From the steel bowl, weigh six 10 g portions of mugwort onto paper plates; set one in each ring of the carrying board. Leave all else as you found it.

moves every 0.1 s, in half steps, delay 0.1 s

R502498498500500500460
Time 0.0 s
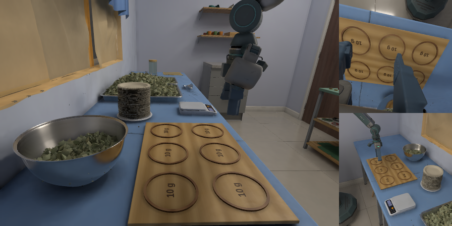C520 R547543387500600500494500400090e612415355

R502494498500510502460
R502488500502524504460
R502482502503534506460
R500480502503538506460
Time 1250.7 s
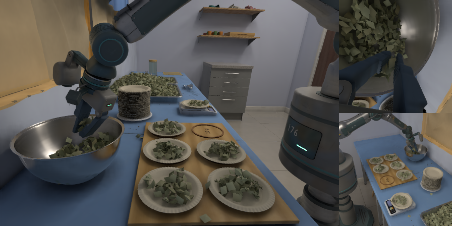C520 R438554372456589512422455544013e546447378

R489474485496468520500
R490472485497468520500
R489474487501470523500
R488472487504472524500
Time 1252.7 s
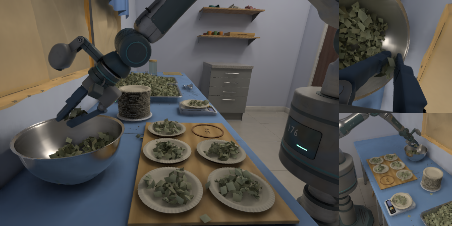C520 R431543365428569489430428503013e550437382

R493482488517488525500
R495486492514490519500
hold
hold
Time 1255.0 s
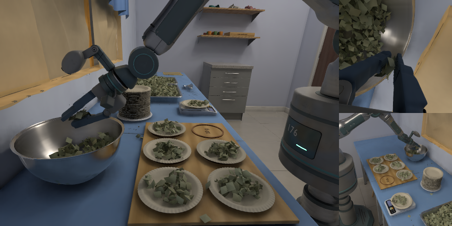C520 R430543369420559488441419492013e549438385

hold
hold
hold
hold
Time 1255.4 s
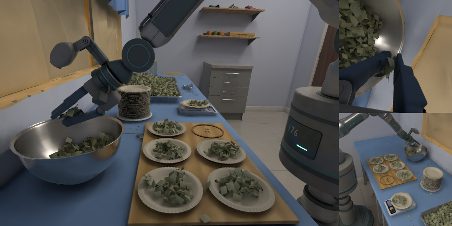C520 R430540363420559489441419492013e550437381

hold
hold
R505494511500502500500
R507490525500504500500
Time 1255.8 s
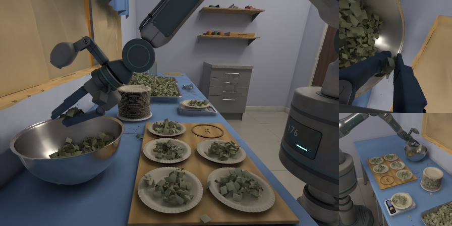C520 R430540363420559489441419492013e550437381

R508486545500506500500
R509482561500508500500
R513478580500510500500
R518474590500512500500
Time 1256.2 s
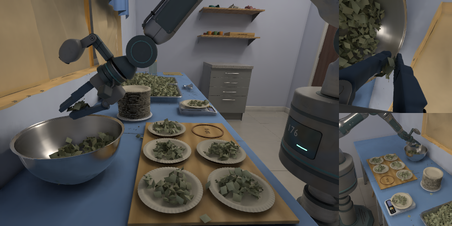C520 R431538373420559493441419495013e551434384

R521472596500514500500
R523474593500514500500
R525474593502514500500
R527474594502514500500
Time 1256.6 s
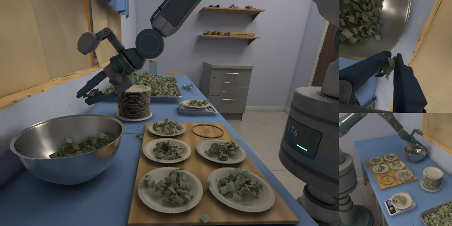C520 R435533391419559500441419500013e554429392

R529474594500514500500
R534478593500514500500
R536482594500514500500
R538486593500514500500
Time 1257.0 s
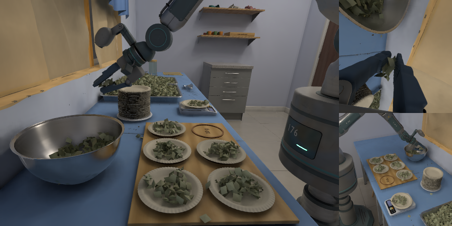C520 R441529410420559507441419505013e559423400

R540490592500514500500
R542492589502514500500
R544496588502516500500
R546496587502516500500
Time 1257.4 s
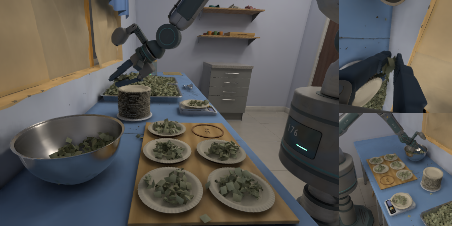C520 R448527428421559515442419511013e562419407

R551498588500516500500
R553496586500514500500
R555496585500514500500
R557498582502516499500
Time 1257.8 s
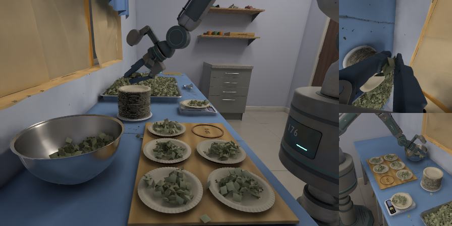C520 R458527446422559522443419517013e566417414

R558498580502516499500
R561496579500516500500
R563496577500516500500
R567496575500516500500
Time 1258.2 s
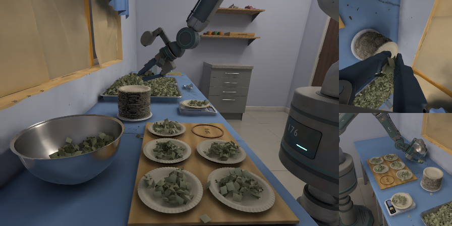C520 R469527462425559530445419523013e571414421

R569496573502516499500
R570496571502516499500
R572500569502516499500
R574506567500516500500
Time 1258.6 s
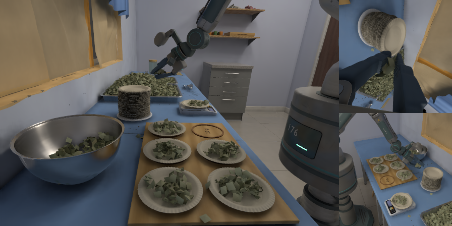C520 R482527477429559538448419528013e576412426

R573512564500516500500
R574520561500516500500
R574530557502516499500
R575538554502516499500
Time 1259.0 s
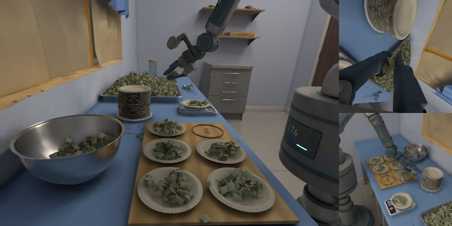C520 R497531490433559545451419533013e581411433

R575544550500516500500
R575546546500516500500
R575548543500514500500
R573550541502514499500
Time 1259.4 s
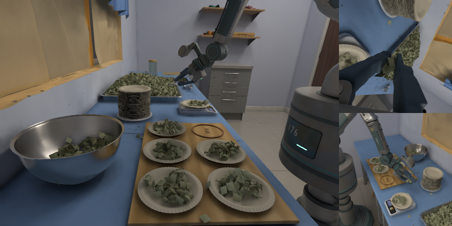C520 R511540501438559552455419538013e582415441

R574548539503514500500
R573550536500514500500
R562556527500512500500
R542556520499510499500
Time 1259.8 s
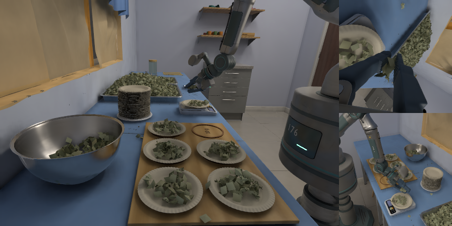C520 R525551509443559557459419542013e583422450

R523542508491506489500
R511522500478502480504
R505506494472500474500
R505502494470500473518
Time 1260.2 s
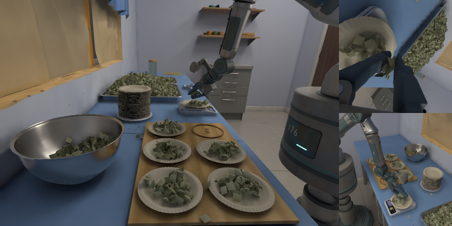C520 R529559510451569553453428550015e583426454

R500498500469500472500
R492492506469500472518
R485490513471500473500
R482494519470500473520
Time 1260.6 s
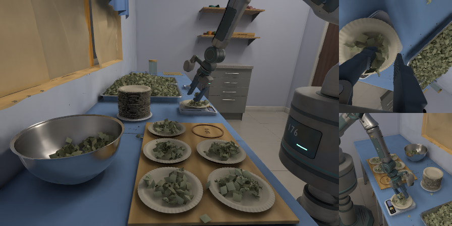C520 R528559511466586537441449563048e585422452

R483504525471500473500
R481510523472500474500
R486510512481500482500
hold
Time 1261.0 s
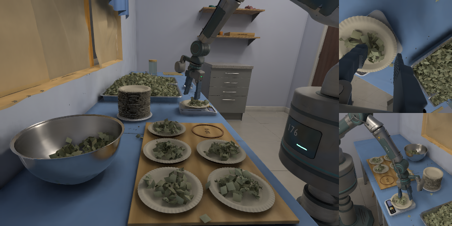C520 R524561516482597519434474571065e582428456

hold
hold
hold
hold
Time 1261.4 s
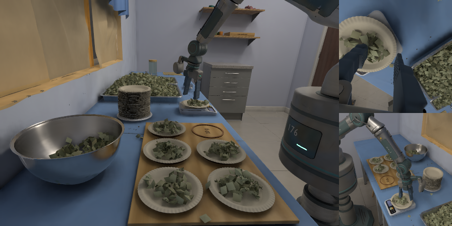C520 R524561516484597518434476571065e581430456

hold
hold
hold
hold
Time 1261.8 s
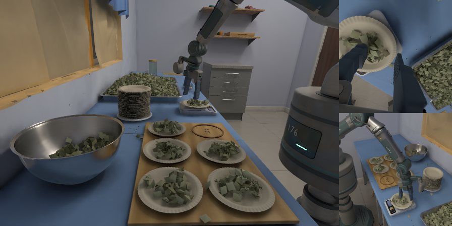C520 R524561516484597518434476571065e581430456

hold
R513478482500500500475
R523462464500498500468
R527462432500494500500
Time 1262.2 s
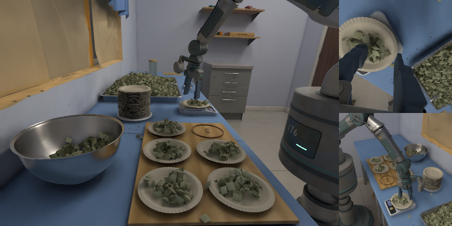C520 R525559515484597518434476571064e581429456

R525482409500492500472
R526494392499490499500
R527498389499488499500
R532498390499488499500
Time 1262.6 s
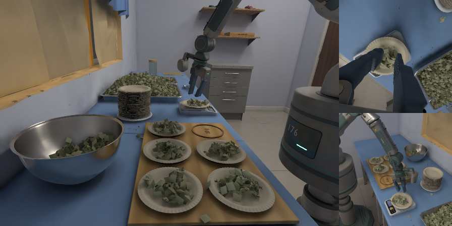C520 R530555497483597517430476567031e584419447

R536498392499488499496
R538498393497488500500
R541498395497488500500
R547498396499488498500
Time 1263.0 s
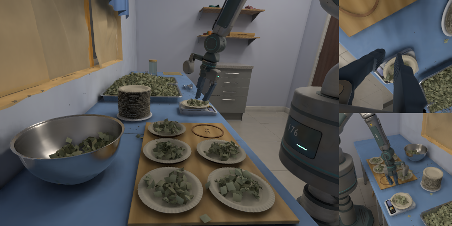C520 R537556475482597515424476561027e585411438

R545498403499488498500
R531498436
R513498473497498500497
hold
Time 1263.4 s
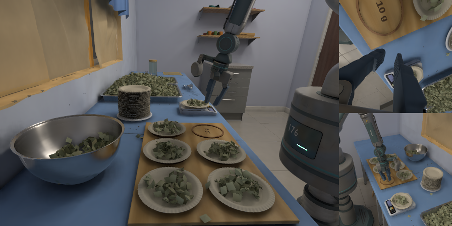C520 R544555460481597514420477556027e587405430

hold
hold
hold
hold
R493502500506488501500
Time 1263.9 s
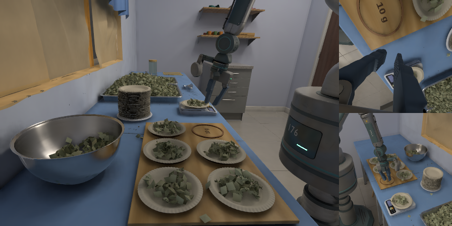C520 R544556460482597513420478556024e587406430

R486506500510474503497
R480508499512468504500
R478506499510468506496
R478506498508468507500
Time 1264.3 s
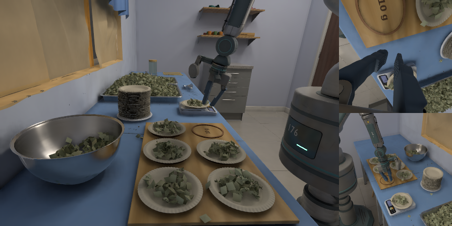C520 R541557460478596515413473541019e586407431

R479506497508470507500
R479508495505470509500
R480506496503470509496
R478506496501472510500
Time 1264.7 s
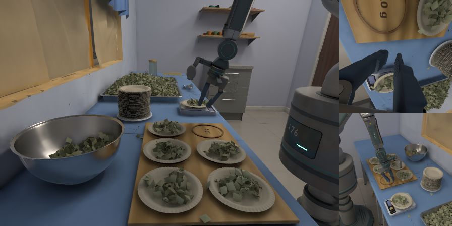C520 R536559460470594514408467520016e584409432

R478506495500472510500
R479508494499472508500
R479508495499472508497
R480506495499472510500
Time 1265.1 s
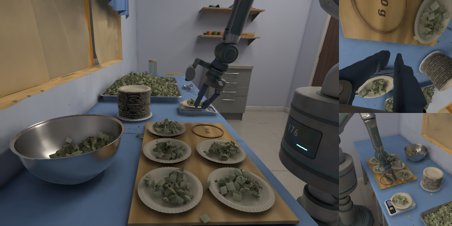C520 R531561459462592508408462501013e582411435

R480506493496472510500
R480506494496472510500
R478506492495470508497
R481508492495470507500
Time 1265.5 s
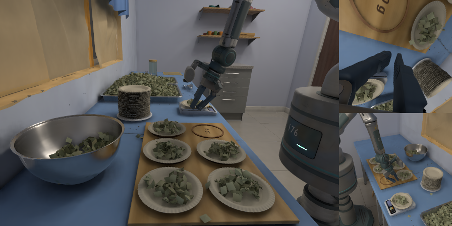C520 R527563458456590497411456485009e581415439

R479506492497470508500
R481508492496470507500
R480506490496468505500
R482506490494468504500
